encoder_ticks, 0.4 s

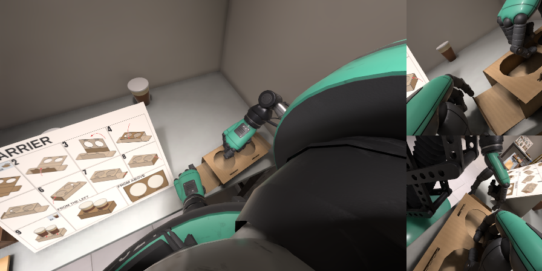R joints -27 29 23 117 74 -95 -91, 239 -312 48, 1 1 -100, 1 100 1, 4, tips 18 32 106, 18 59 107, 7 44 69, -10 41 61, -22 40 55. L joints 5 13 -79 108 -42 -68 75, 239 -147 28, 22 -22 -95, -94 23 -27, 47, tips 15 -4 123, 15 -90 124, 6 -43 75, -10 -40 66, -21 -39 59. Torso joints 328. Base. Head -36 54. Camera 79 -42 593, 44 -35 -83, -59 -81 3
1739,2381,2309,3375,2886,963,1012,4,18,32,106,18,59,107,7,44,69,-10,41,61,-22,40,55,2109,2191,1146,3273,1575,1271,2906,47,15,-4,123,15,-90,124,6,-43,75,-10,-40,66,-21,-39,59,328,0,0,2048,1639,2663

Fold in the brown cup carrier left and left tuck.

1739,2379,2306,3370,2884,966,1009,1,19,33,105,19,55,106,7,44,69,-11,41,60,-21,40,55,2112,2120,1110,3204,1512,1131,3020,47,15,-5,123,15,-90,124,6,-43,75,-10,-40,66,-21,-39,59,328,0,0,2048,1639,2663
